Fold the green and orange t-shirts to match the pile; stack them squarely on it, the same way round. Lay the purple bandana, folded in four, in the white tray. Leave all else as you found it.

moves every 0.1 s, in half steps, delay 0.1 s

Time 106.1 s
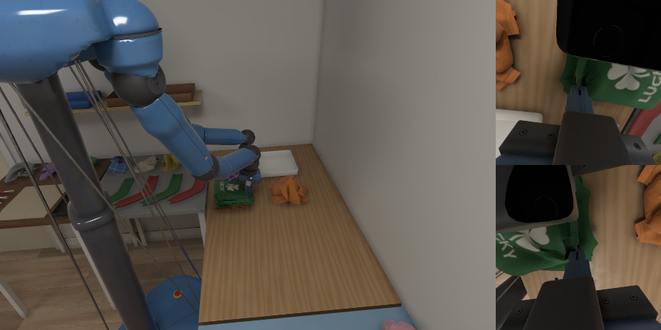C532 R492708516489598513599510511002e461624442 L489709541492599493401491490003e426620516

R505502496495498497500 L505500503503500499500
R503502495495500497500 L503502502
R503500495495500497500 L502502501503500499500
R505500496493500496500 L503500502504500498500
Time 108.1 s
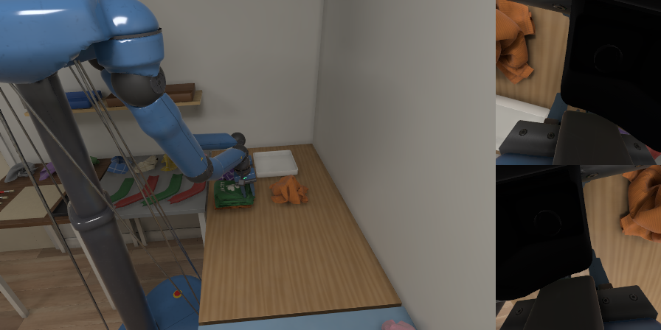C532 R494710514514599504598485511032e456625443 L491710542514599499402514490032e414627511

R516500501501500498500 L516502501
R521500501 L521500501
R522500502 L521500501501500498500
R524500503 L523500501
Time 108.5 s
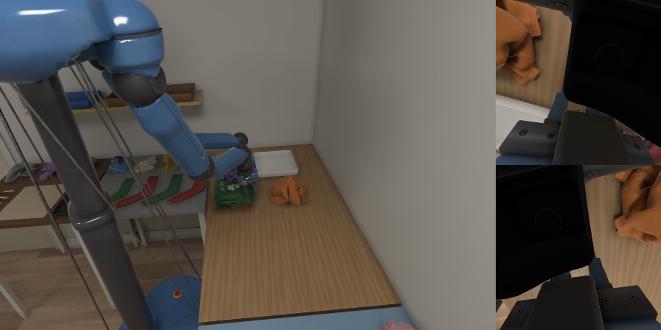C532 R498710515515599505598485511032e457625443 L495710542515599499402515490032e416626512

R523500501499500497500 L525500502499500497500
R525500502 L524498503
R525500502 L522498502
R521500501501500498500 L522500502
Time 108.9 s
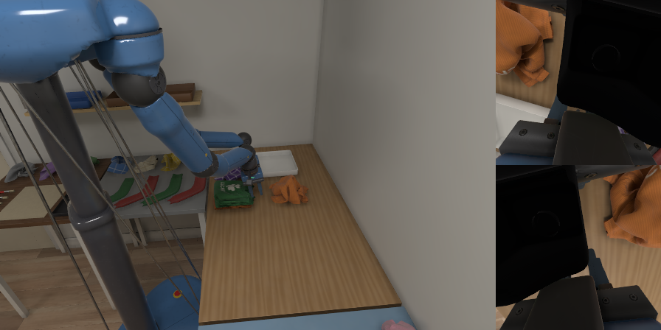C532 R504710515516599504598484511032e461622447 L501710543516599499402516490032e423622514

R518498502 L518500502501500498500
R514492500 L515492502
R512484500 L512484500
R510474499 L511474502
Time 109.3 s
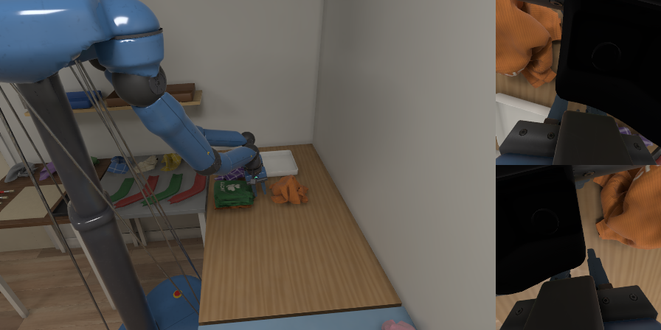C532 R507709515517598505598483510032e462621447 L504709543517599500402517490032e426621515

R510466499500500500503 L509466501500500500503
R508460498 L509458501
R508458498 L508458503
R506474499 L503474502
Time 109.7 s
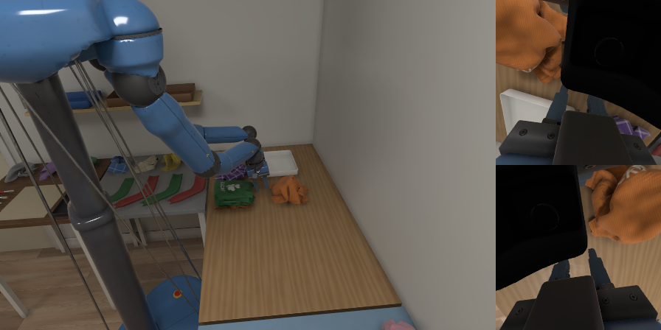C532 R509701515517598505598483510035e462623445 L506701544517598500402517490035e425621515

R501492498
L500500500
hold
hold
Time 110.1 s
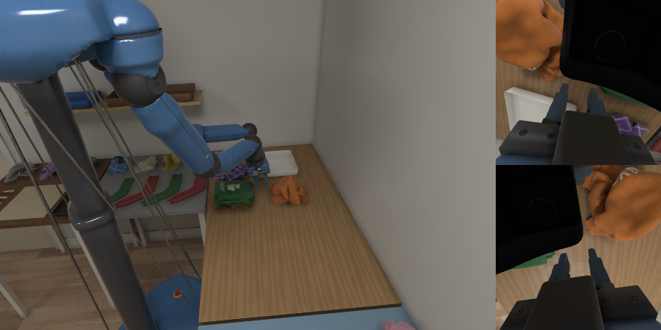C532 R510699515517598505598483510035e462623444 L507699544517599500402517490035e425621515

hold
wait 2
Re500508500 Le498508499
Re498514499 L500498500e497516498
Re498520496 Le494522498
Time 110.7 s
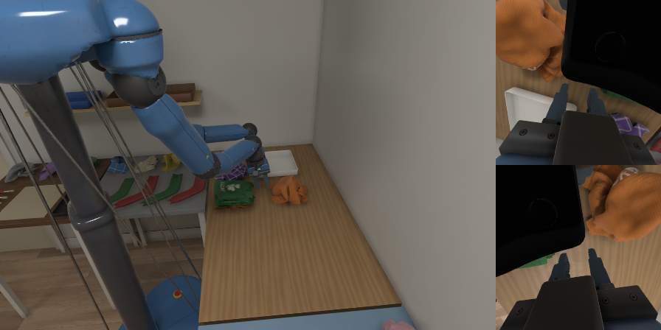C532 R510699515517598505598483510035e462623444 L507699544517599500402517490035e425622515

Re498524496 Le494524498
R500498500e498528496 Le494528498
Re497530498 Le494532498
Re497534498 Le494536498
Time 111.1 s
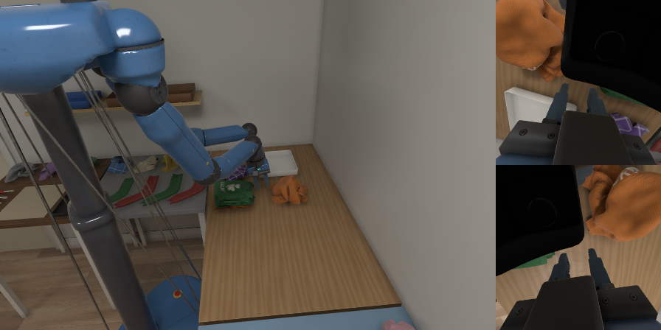C532 R510699515517598505598483510035e461631443 L507699544517598500402517490035e423629514

R500498500e498538499 Le497538498
Re498540499 Le497540498
Re498540499 Le498542499
Re500540500 Le498542499
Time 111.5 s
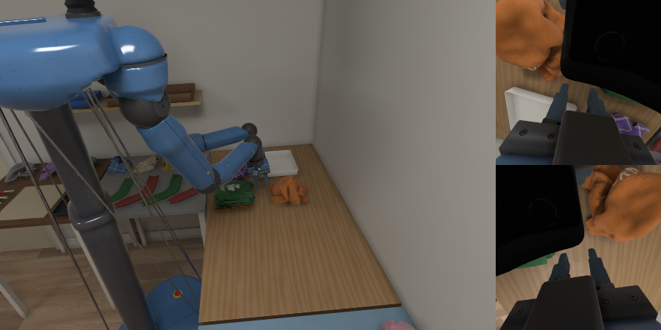C532 R510699515517598505598483510035e461639443 L507699544517598500402517490035e423638514

Re501540503 Le500540500
Re501538503 Le502540501
Re502538504 Le502538501
Re501538506 Le503538502
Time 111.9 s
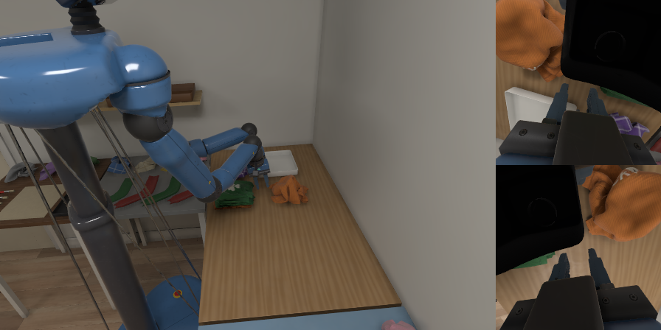C532 R510699515517598505598483510035e461648443 L507699544517598500402517490035e423647514

Re503538507 Le503538502
Re503536507 Le505538503
Re503536507 Le505536503
Re505536508 Le508536503
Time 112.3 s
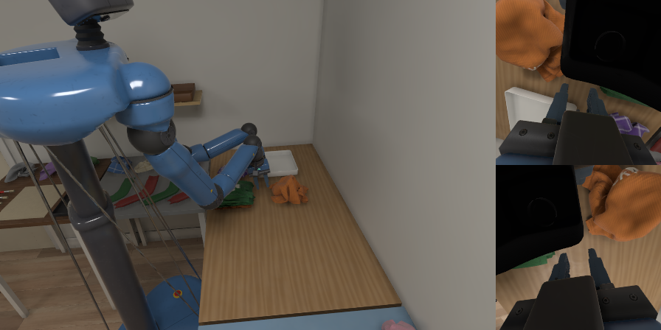C532 R510699515517598505598483510035e461655444 L507699544517598500402517490035e423653514

R500500500e505534508 Le508534503
Re503528507 Le506528502
Re503522507 Le505522503
Re501516506 Le503518502
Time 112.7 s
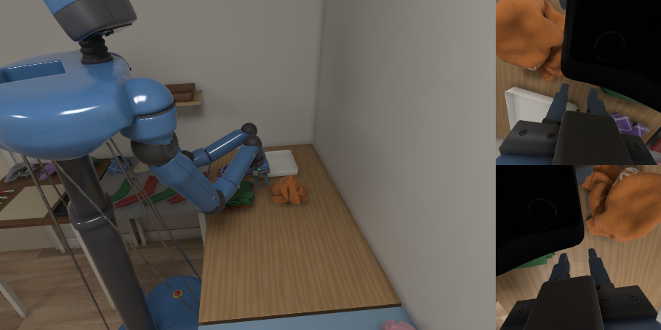C532 R510699515517598505598483510035e462663445 L507699544517598500402517490035e425662515

Re502514504 L498502499e503514502
Le502510501
R500502500
hold
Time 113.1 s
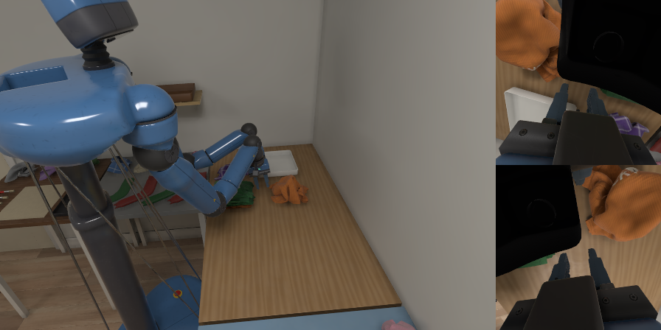C532 R510699515517598505598483510035e463665446 L507699544517599500402517490035e426664515

hold
R501500498500502500500 L502500501500496500500
R513494491503512499500 L508500505497484498500
R524490484507522500500 L514500511495470497500
R530490483509526501500 L518500513494464498500
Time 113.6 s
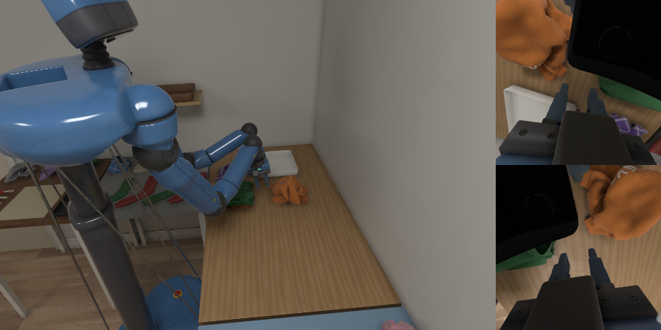C532 R511698514517598505598483506035e463665446 L508699544518598500403518484035e426664515

R530490483507528500500 L518502513494464498500
R530492486507528500500 L516502515495464497500
R529492488509528501500 L516500515497464498500
R529492488510528499500 L518500513494464498500
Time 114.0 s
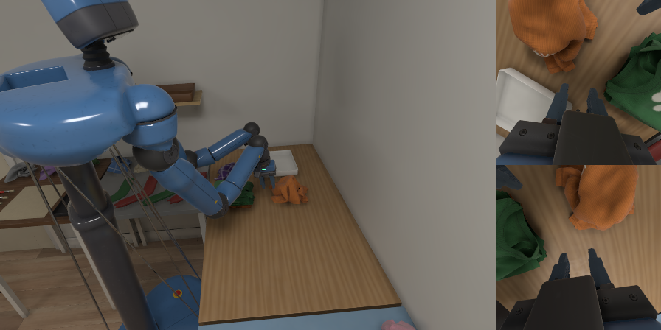C532 R518697511518598507597483485035e465665444 L511700547519598500411518458035e429662517

R528494489508526498500 L517500511494464498503
R530496490507526500500 L514500511495464497500
R530496490509528501503 L515500510495464497500
R529496492509528501500 L515502510494464498500
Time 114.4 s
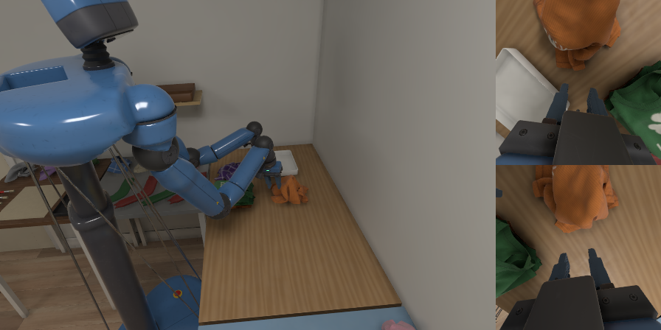C532 R525695508520597510591485461035e468665442 L515700551521598502429516431038e432659518

R529498495507526500500 L515500510494466498500
R529498495507526500500 L515502510495464497500
R528498497509526501500 L514502509495464497500
R527498498509526501500 L513500506496464500500
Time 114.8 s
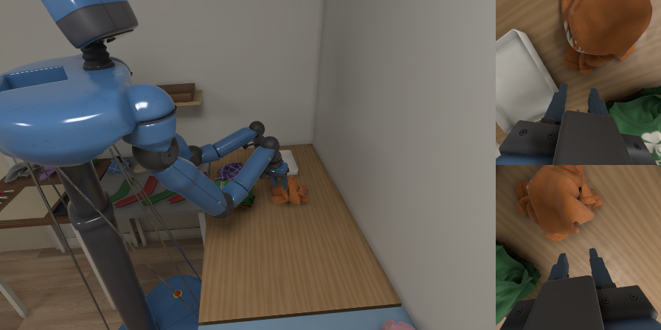C532 R532695507522597512581489442038e471664442 L519700553522598503451514414038e434657520

R530498498507528500500 L514500504496464500503
R529498499508528498500 L514502504495464497500
R528500501510526499500 L514504504495464497500
R529502502509524501500 L515504502493464496500
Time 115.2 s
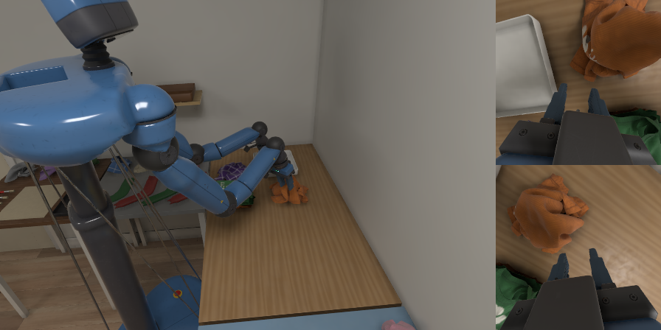C532 R538694507524596513569493428038e473663443 L522701554522597505474511404041e436655520

R530504505508522503500 L514504500493464496500
R532508509508522505500 L513508501492464497500
R534512510510522504500 L515512502492464497500
R535516512510520504500 L516516501493462496500
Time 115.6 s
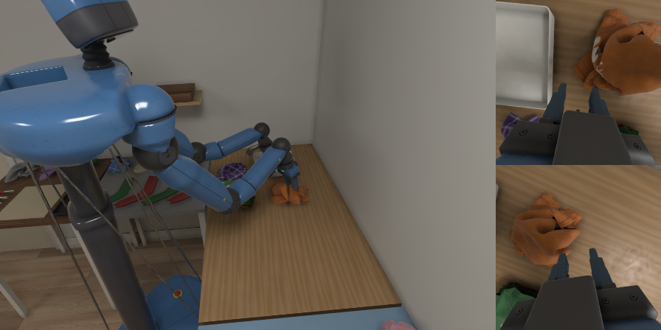C532 R546696509524596515553500415038e478660444 L525702554522597506506505400041e439653520

R534518514510520504500 L514518500493462496500
R534520514510522504500 L513518501493464496500
R534522514510522504500 L513518501493464496500
R531522515510522504500 L513520501493462496500
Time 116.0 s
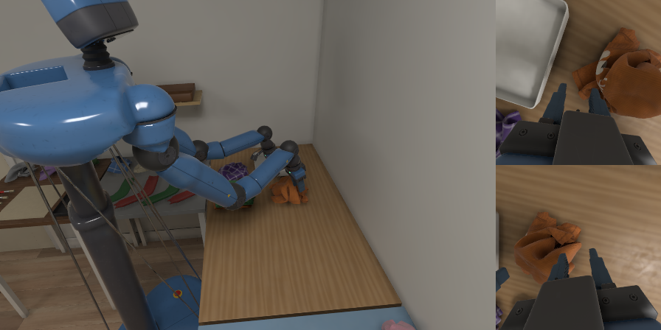C532 R552700511524595518540507408038e481657446 L528706555523597507531500405041e440652520

R528524515510522504500 L513522501492462497500
R525524516510520504500 L511522502490462496500
R520524513510520504500 L509520501492462495500
R515520510510522504500 L506518502493464496500
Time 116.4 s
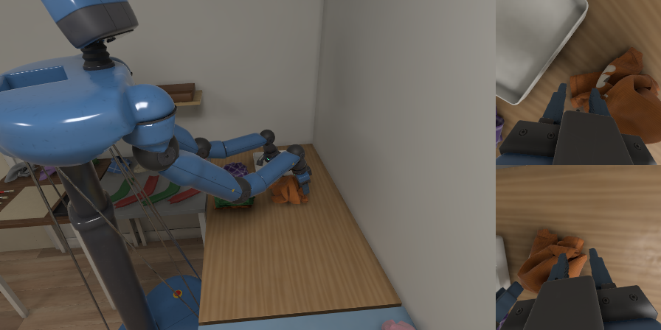C532 R559706515524595520524515404038e486652449 L531711555523597508557493418041e443649521

R512520507510520504500 L504518500495466497500
R508518505506512502500 L503518499497478498500
R505518503 L502516501
R502518504 L503514502
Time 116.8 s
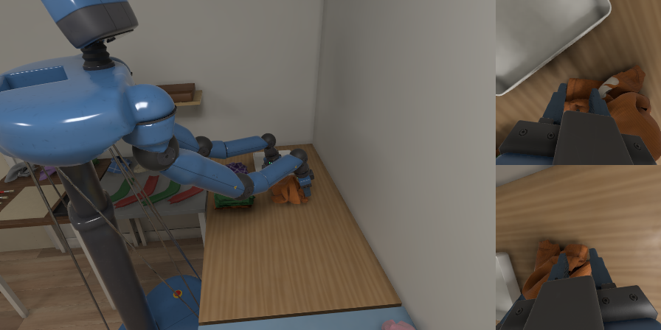C532 R562711517525594523510521403038e488650450 L533716555524597510575488435041e445647521

R501516503 L502514501
R501508503 L500508500
R500502500
hold
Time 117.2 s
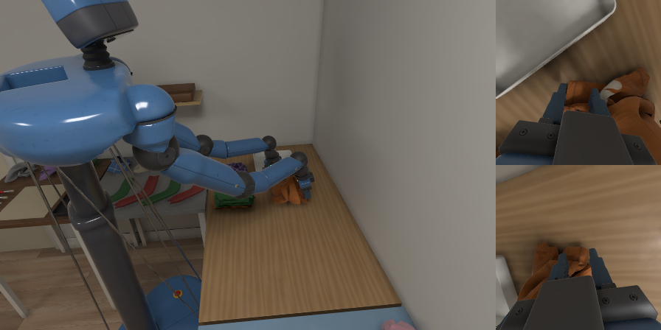C532 R562714518525594523510521403038e489649451 L533718556524597510575488434041e446646521

hold
hold
hold
R502510501498500499500 L499508502502500501500
R503522502495500497500 L499514502503500502500
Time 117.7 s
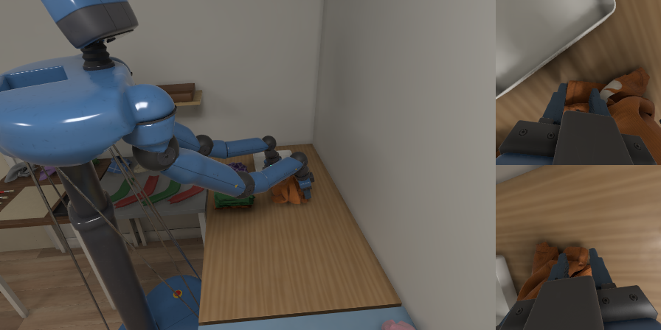C532 R562714517525594523510521403038e489649450 L533718555524597510575488434041e446646521

R503524502495502497500 L500514500506500502500
R503522499495502497500 L502512501506500502500
R502520501496500495500 L500510500505500503500
R500518500496500495500 L500508500505498503500
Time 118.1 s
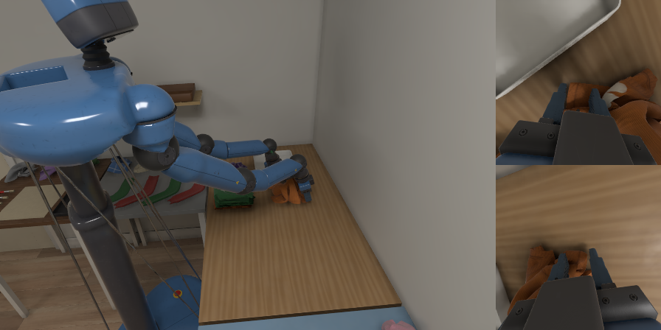C532 R563719518528594519510517402038e490646453 L533722556522597514575492434041e448644521

R500514500 L500510500
R500512500 L499510502
R499512502 L499508502
R499510502 L500506500
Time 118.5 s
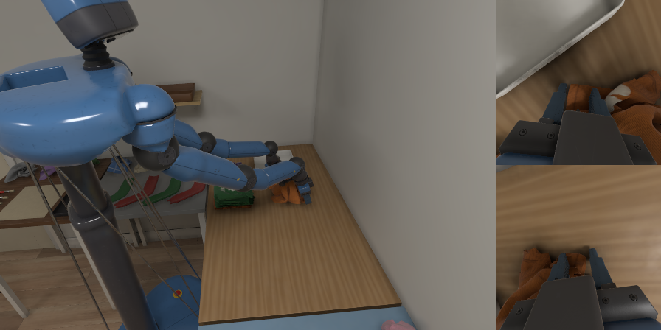C532 R563722518529594518510515402038e491644454 L533724556521597516575494435041e449642521

L500504500
R500504500
hold
hold
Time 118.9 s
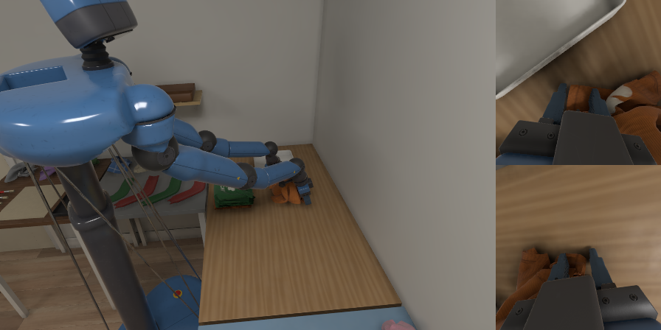C532 R563723518529594517510515402038e491643455 L533724556521597516575494435041e450641521

R500504500500500500497 L498504499500500500495
hold
hold
L500504500
hold
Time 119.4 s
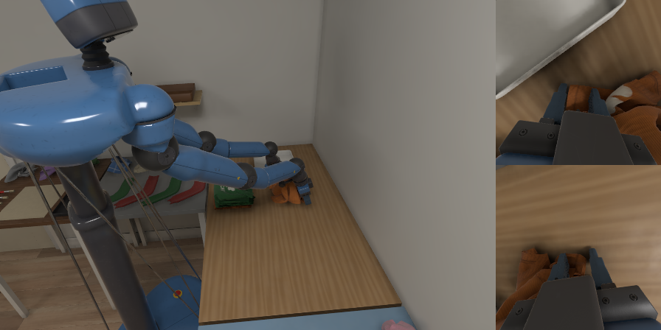C532 R563723518530594517510515402035e491643455 L533724556521596516575495434036e450641521

hold
hold
R502504501502500501496 L500504500498500499495
hold
